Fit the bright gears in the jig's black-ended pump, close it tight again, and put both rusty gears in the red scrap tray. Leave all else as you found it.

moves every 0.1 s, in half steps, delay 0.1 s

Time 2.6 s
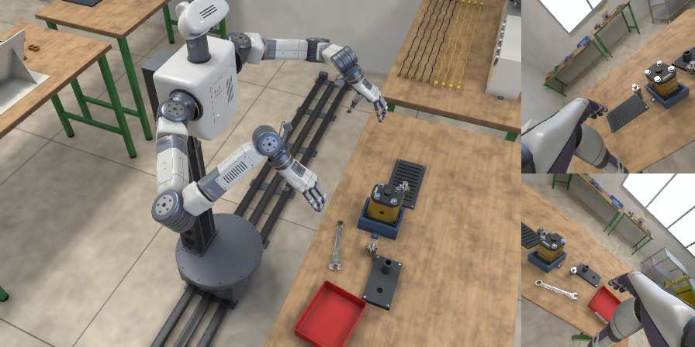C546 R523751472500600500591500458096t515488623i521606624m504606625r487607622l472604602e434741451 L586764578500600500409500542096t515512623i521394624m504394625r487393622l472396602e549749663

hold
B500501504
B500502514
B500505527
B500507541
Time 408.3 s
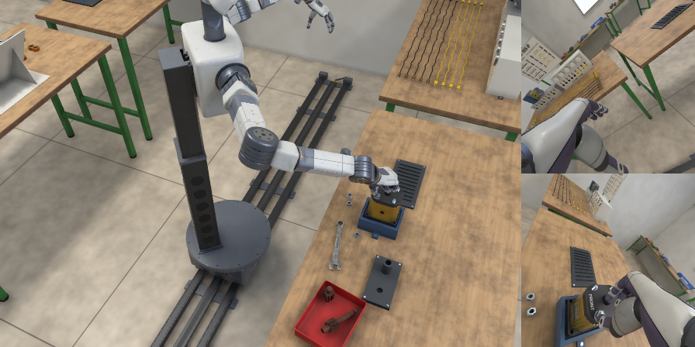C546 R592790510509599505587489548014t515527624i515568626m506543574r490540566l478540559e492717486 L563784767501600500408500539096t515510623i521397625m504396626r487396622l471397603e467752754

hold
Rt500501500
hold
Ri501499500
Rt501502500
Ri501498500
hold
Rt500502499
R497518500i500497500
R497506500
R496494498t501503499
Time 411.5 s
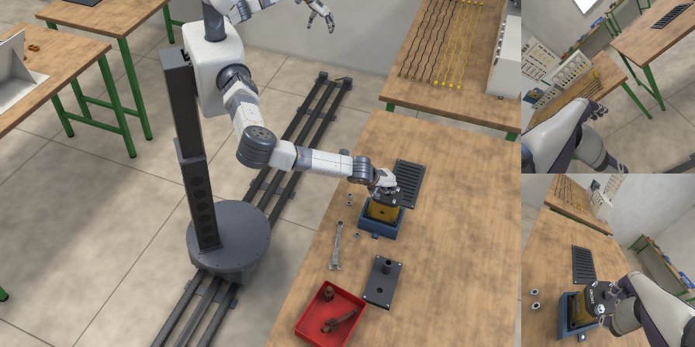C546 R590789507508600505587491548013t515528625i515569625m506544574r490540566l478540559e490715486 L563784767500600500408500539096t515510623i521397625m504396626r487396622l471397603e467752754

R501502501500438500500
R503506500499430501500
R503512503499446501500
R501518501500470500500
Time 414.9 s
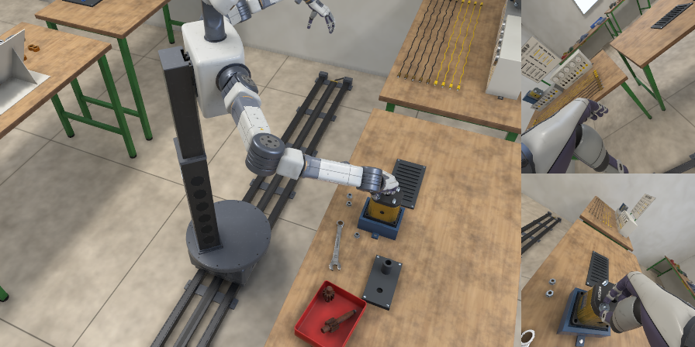C546 R590793508505600506567492574002t513535624i516560626m506544563r490542557l479542551e496722486 L563784767500600500408500539096t515510623i521397625m504396626r487396622l471397603e467752754

R501500499500536500500
R501500499499536499500
R500500497499536499500t511532485r500501499
R502500496500532500500
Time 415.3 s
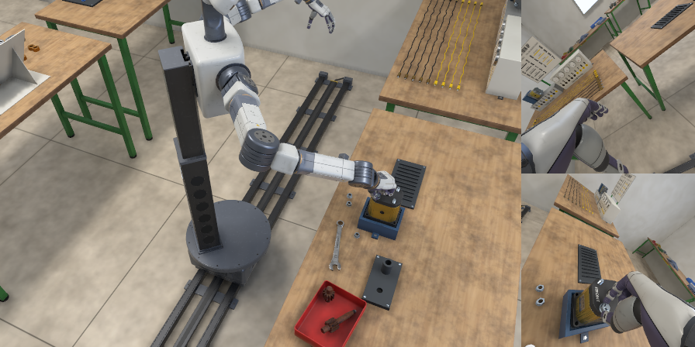C546 R590793508507600504585492552002t510536624i517560626m506545562r490542556l479542551e492717486 L563784767500600500408500539096t515510623i521397625m504396626r487396622l471397603e467752754

R502500496500524500500t514532485
R502500496500516500500
R502500496500512500500
R502500496500512500500t516533484
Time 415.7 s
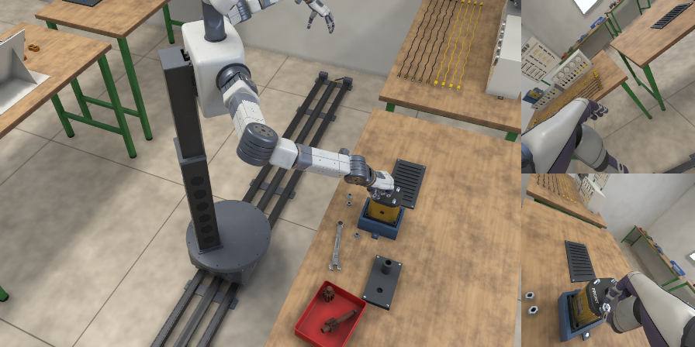C546 R590793508508600503593492536002t509536624i517560626m506545562r490543556l479542551e491713487 L563784767500600500408500539096t515510623i521397625m504396626r487396622l471397603e467752754

R500500500500500500500
hold
hold
hold
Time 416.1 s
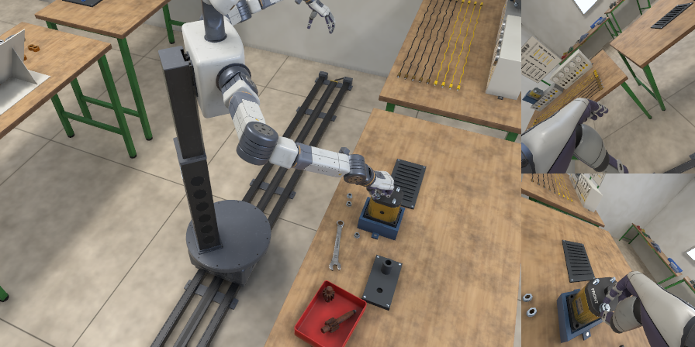C546 R590793508508600503593492535002t512535624i517560626m506545562r490543556l479542551e491712487 L563784767500600500408500539096t515510623i521397625m504396626r487396622l471397603e467752754

hold
R500500500500502500500
R500502500500508500500t514533484i505470486
R500502497499516501500
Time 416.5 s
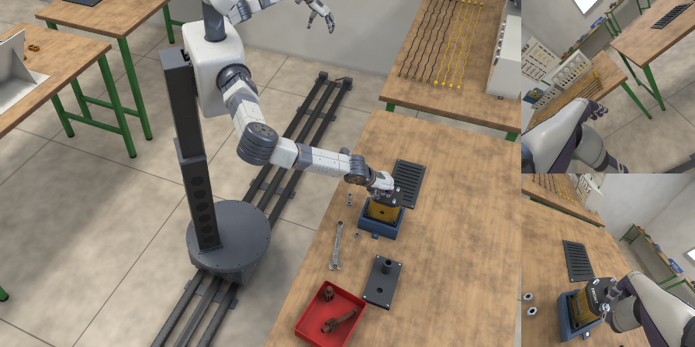C546 R590793508508600503593492535002t513535624i517560626m506545562r490543556l479542551e491712487 L563784767500600500408500539096t515510623i521397625m504396626r487396622l471397603e467752754

R500502497499526501500
R500502497499534501500
R500502500500534500500e523444522
R500502500500534500500e516466515
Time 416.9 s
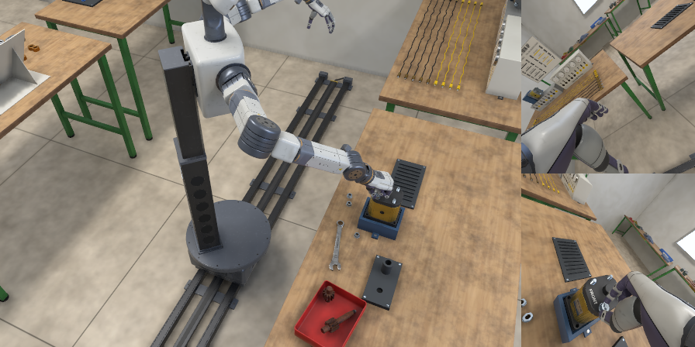C546 R590793508507600502598492520003t515535624i516560626m506545562r490543556l479542551e493706489 L563784767500600500408500539096t515510623i521397625m504396626r487396622l471397603e467752754

R500502500500528500500
R499502499500520500500
R500502497500516500500
R500502497501514501500
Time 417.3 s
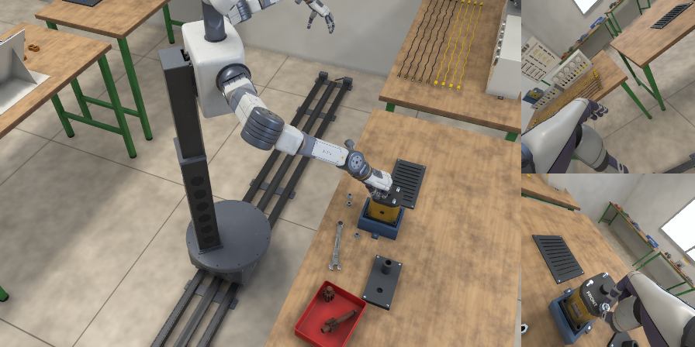C546 R590793508508600500600492503003t513535624i516560626m506545562r490543556l479542551e495702490 L563784767500600500408500539096t515510623i521397625m504396626r487396622l471397603e467752754

R500500500500500500500t515533484i506470486
hold
hold
hold
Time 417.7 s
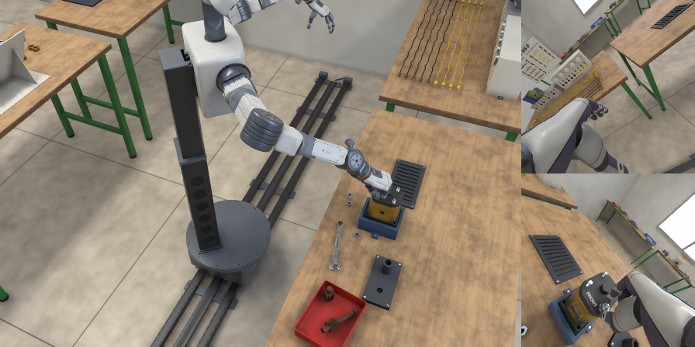C546 R590793508508600500600492501003t514535624i515560626m506545562r490543556l479542551e494703490 L563784767500600500408500539096t515510623i521397625m504396626r487396622l471397603e467752754

hold
hold
Rt508518494i502484495
Rt499500500i500499500
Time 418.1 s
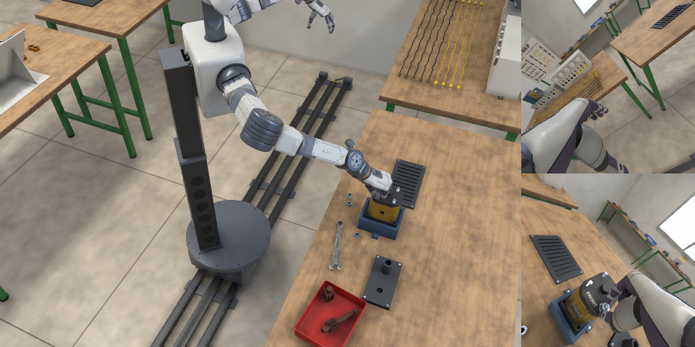C546 R590793508508600500600492501003t514535624i515561626m506545562r490543556l479542551e494703490 L563784767500600500408500539096t515510623i521397625m504396626r487396622l471397603e467752754

Rt500498500i500502500
Rt501496500i500504500
Rt502492499i500506499m500500502r500499502l500499501
Ri499506499m500499507r500497503l501497503
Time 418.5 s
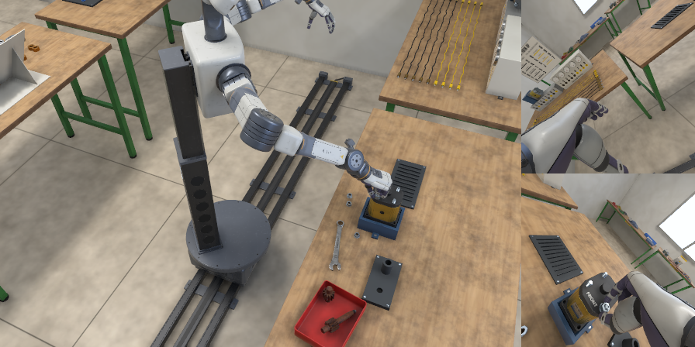C546 R590793508508600500600492501007t513532625i515563626m506545562r490543556l479542551e494703490 L563784767500600500408500539096t515510623i521397625m504396626r487396622l471397603e467752754

Rt501497500i500503499m500499505r500498506l500498505
Ri500499500m500499507r500499504l500499503
R498488504m500500505l500500502
R494470511t500501500i500498500m500500505r500500502l500500502
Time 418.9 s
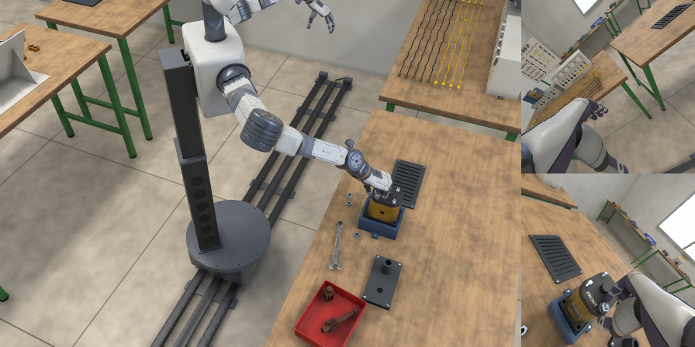C546 R590793508508600500600492501014t515527624i515568625m507543570r490540561l478539555e494703490 L563784767500600500408500539096t515510623i521397625m504396626r487396622l471397603e467752754

R479468533500504503500
R460490566501508504500r500500502l500500502
R447518590501510504500r500500502
R445538594501510504500r500500502l501500502
